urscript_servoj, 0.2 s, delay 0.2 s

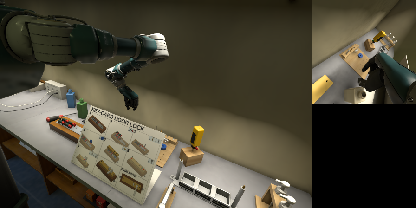R joints 91 42 -122 104 -111 95 -18, 467 -256 216, 0 -1 -100, -9 -100 1, 10, tips 15 29 124, 15 64 125, 6 44 74, -10 40 66, -21 39 59. Torso joints 904. Base. Camera -308 -490 637, 90 10 -42, 17 -98 11
servoj([1.5856, 0.7407, -2.1367, 1.8229, -1.9290, 1.6576, -0.3071])
rq_move(228)
set_thumb([0.015, 0.029, 0.124])
set_index([0.015, 0.064, 0.125])
set_middle([0.006, 0.044, 0.074])
set_ring([-0.010, 0.040, 0.066])
set_little([-0.021, 0.039, 0.059])
set_torso([0.904])
set_base([0.000, 0.000, 0.0000])

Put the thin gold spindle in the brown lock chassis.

servoj([1.6354, 0.9387, -2.2044, 1.9274, -2.1808, 1.5348, -0.6212])
set_thumb([0.015, 0.030, 0.124])
set_little([-0.021, 0.040, 0.059])
set_torso([0.901])
